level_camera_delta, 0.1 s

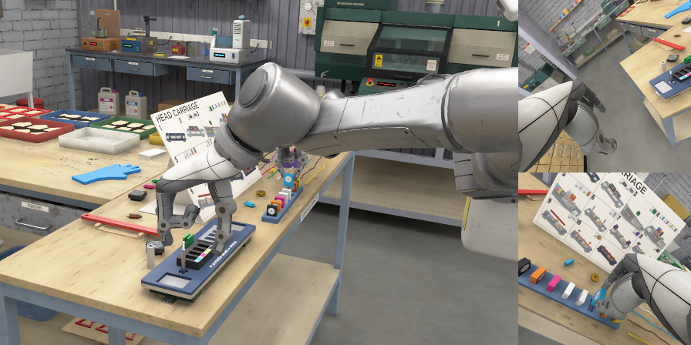R 111 472 1437, 0 100 0, -92 0 39, 9, tips 16 33 134, 17 69 135, 7 47 71, -11 45 63. L -75 321 664, 0 100 0, 97 0 -25, 37, tips 13 -14 134, 16 -88 136, 7 -47 80, -11 -43 71. Base. Camera 551, 2 31 95, 100 -5 0

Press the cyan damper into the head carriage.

R484464463500500500491t502521493i503480492m500501497r500501498 L500500500500500500499t500500500i500500500m500500500r500500500 B500500500
